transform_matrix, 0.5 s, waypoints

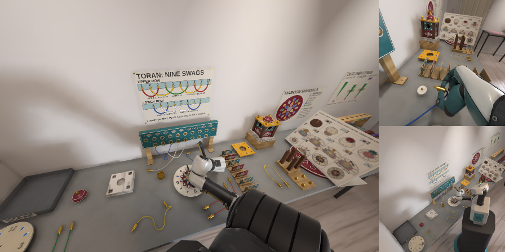R 289 -525 96, 36 -38 -86, -61 -78 9, 2, tips 18 34 106, 19 57 108, 6 45 64, -10 41 58, -21 41 52. Base. Head -45 35. Camera 55 -67 717, 58 -58 -58, -71 -71 0
matrix: 0.704 -0.614 0.356 0.289 -0.493 -0.784 -0.377 -0.525 0.511 0.090 -0.855 0.096; gripper: 0.002; thumb: 0.018 0.034 0.106; index: 0.019 0.057 0.108; middle: 0.006 0.045 0.064; ring: -0.010 0.041 0.058; little: -0.021 0.041 0.052
base: 0.000 0.000 0.000
head: -0.784 0.610

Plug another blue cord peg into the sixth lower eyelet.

matrix: 0.720 -0.527 0.451 0.351 -0.240 -0.799 -0.551 -0.535 0.651 0.288 -0.702 0.221; gripper: 0.000; thumb: 0.019 0.039 0.104; index: 0.020 0.051 0.105; middle: 0.006 0.045 0.063; ring: -0.011 0.042 0.056
